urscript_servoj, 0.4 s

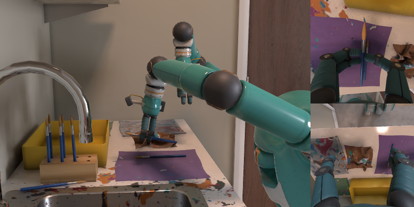R joints 142 80 -62 110 128 -115 -17, 387 -209 176, -1 0 -100, 0 100 0, 126, tips 0 -75 146, 12 74 147, -12 74 147. L joints 144 46 -85 87 -73 83 -18, 548 -19 76, 21 -12 -97, -1 -99 12, 5, tips 0 13 129, 12 -9 130, -12 -9 131. Torso joints 331. Base. Camera 637 1159 412, -11 -98 -18, -99 11 -1
servoj([2.4857, 1.4002, -1.0905, 1.9166, 2.2355, -2.0046, -0.2979]) # right
rq_move(0) # right
set_thumb([0.000, -0.075, 0.146]) # right
set_index([0.012, 0.074, 0.147]) # right
set_middle([-0.012, 0.074, 0.147]) # right
servoj([2.5201, 0.7969, -1.4857, 1.5112, -1.2746, 1.4488, -0.3056]) # left
rq_move(245) # left
set_thumb([0.000, 0.013, 0.129]) # left
set_index([0.012, -0.009, 0.130]) # left
set_middle([-0.012, -0.009, 0.131]) # left
set_torso([0.331])
set_base([0.000, 0.000, 0.0000])

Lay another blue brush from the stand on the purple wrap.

servoj([2.4434, 0.7661, -1.4515, 1.4705, -1.1648, 1.4661, -0.3573]) # left
rq_move(255) # left
set_thumb([0.000, 0.011, 0.129]) # left
set_index([0.012, -0.007, 0.129]) # left
set_middle([-0.012, -0.007, 0.130]) # left
